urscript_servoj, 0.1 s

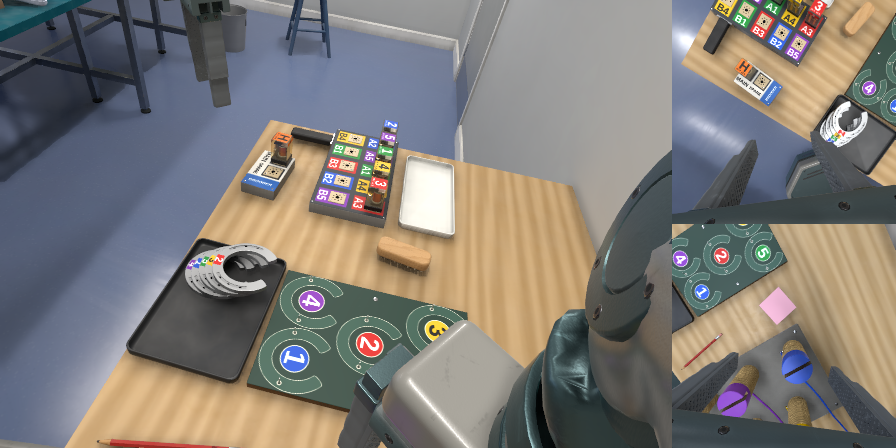R joints -27 126 18 102 120 -72 21, 532 -489 1050, 0 0 -100, 0 -100 0, 128. L joints 101 21 -89 78 97 -93 45, 704 91 1050, 7 -4 -100, -20 -98 3, 75. Torso joints 666. Camera 436 -454 1355, 53 49 -69, 76 -64 13
servoj([-0.4654, 2.1994, 0.3142, 1.7815, 2.0901, -1.2547, 0.3736]) # right
rq_move(0) # right
servoj([1.7677, 0.3743, -1.5519, 1.3582, 1.6946, -1.6219, 0.7910]) # left
rq_move(105) # left
set_torso([0.666])

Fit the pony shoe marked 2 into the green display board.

servoj([-0.4660, 2.2001, 0.3145, 1.7827, 2.0898, -1.2535, 0.3750]) # right
servoj([1.7363, 0.3604, -1.5444, 1.5085, 1.6489, -1.5087, 0.7533]) # left
rq_move(135) # left
